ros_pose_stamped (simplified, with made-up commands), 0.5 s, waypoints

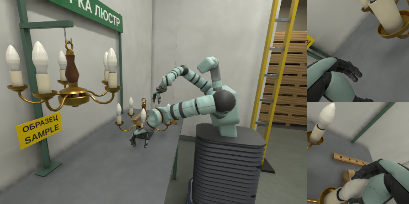R 520 39 210, 0 0 -100, 75 -66 0, 27, tips 7 20 103, 21 59 105, 5 60 105. L 497 483 85, 0 -1 -100, -100 0 0, 45, tips 12 -10 104, 20 -68 105, 6 -68 105. Base. Camera 248 1171 498, 25 -94 -24, -97 -26 2
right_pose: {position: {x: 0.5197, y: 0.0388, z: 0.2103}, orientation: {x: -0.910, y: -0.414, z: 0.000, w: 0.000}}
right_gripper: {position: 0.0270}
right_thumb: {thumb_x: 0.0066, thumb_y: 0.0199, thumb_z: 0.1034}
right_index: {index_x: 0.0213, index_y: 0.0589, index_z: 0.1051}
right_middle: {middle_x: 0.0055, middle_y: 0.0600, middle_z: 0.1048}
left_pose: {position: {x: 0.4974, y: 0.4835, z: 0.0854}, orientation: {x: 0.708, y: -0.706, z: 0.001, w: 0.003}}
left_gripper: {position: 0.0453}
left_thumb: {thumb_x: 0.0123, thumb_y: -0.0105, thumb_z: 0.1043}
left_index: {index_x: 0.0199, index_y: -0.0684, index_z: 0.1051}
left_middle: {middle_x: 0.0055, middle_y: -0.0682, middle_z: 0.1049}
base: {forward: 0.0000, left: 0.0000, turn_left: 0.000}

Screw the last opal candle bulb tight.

right_pose: {position: {x: 0.5201, y: 0.0383, z: 0.2106}, orientation: {x: -0.912, y: -0.410, z: 0.001, w: 0.000}}
right_gripper: {position: 0.0252}
right_thumb: {thumb_x: 0.0072, thumb_y: 0.0192, thumb_z: 0.1042}
right_index: {index_x: 0.0216, index_y: 0.0592, index_z: 0.1052}
right_middle: {middle_x: 0.0046, middle_y: 0.0598, middle_z: 0.1047}
left_pose: {position: {x: 0.4979, y: 0.4822, z: 0.0859}, orientation: {x: 0.708, y: -0.707, z: 0.001, w: 0.003}}
left_thumb: {thumb_x: 0.0125, thumb_y: -0.0111, thumb_z: 0.1042}
left_index: {index_x: 0.0199, index_y: -0.0686, index_z: 0.1051}
left_middle: {middle_x: 0.0055, middle_y: -0.0679, middle_z: 0.1049}
base: {forward: 0.0000, left: -0.0001, turn_left: 0.000}
